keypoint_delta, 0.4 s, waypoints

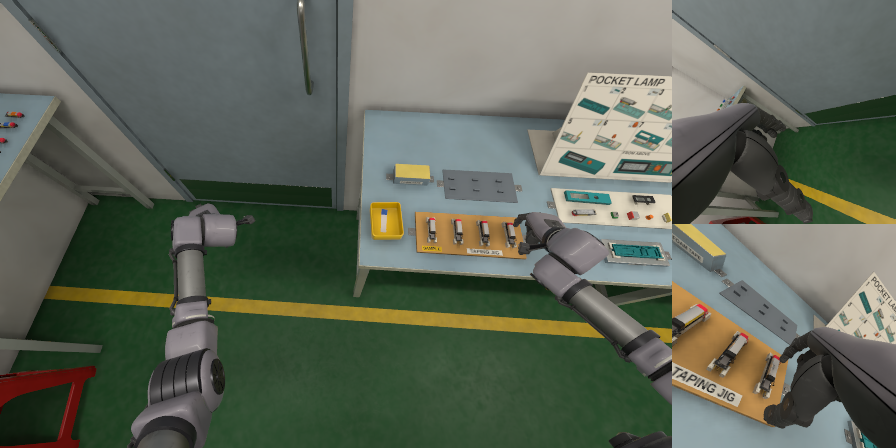R 507 761 306, 9 100 0, 19 -1 98, 42, tips 15 9 125, 24 89 126, 5 44 74, -11 40 66, -27 38 59. L -356 810 357, -20 98 -3, 60 10 -79, 96, tips 15 12 123, 26 -105 124, 5 -106 125, -16 -106 122, -40 -102 103. Base. Camera 1644, 0 91 42, 100 0 0

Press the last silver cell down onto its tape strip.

R464447506497499478505500520t501483499i501512500m500500500r500500500l500500499 L501500500 B500500500
